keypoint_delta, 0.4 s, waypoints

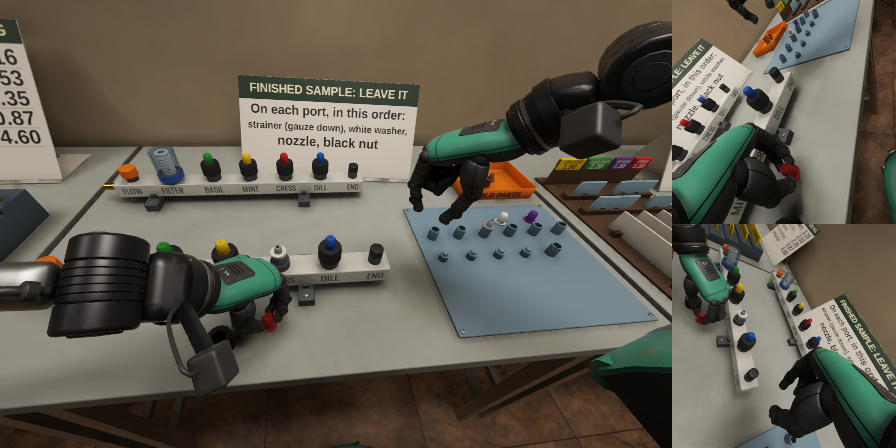R 149 234 280, 0 100 0, -81 0 59, 13, tips 15 27 124, 15 66 126, 7 43 74, -10 40 66, -22 39 59. L -85 371 179, 1 100 -1, -63 0 -78, 11, tips 15 -35 124, 24 -61 126, 7 -60 125, -9 -41 59, -21 -40 54. Base. Head -19 36. Camera 406, 3 69 72, 100 -5 0

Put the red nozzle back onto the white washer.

R500500500504500497496500503t500500500i500500500m500500500r500500500l500500500 L502431516506500508493500492t501493498i499505499m500502499r499500498l500498497 B500500500
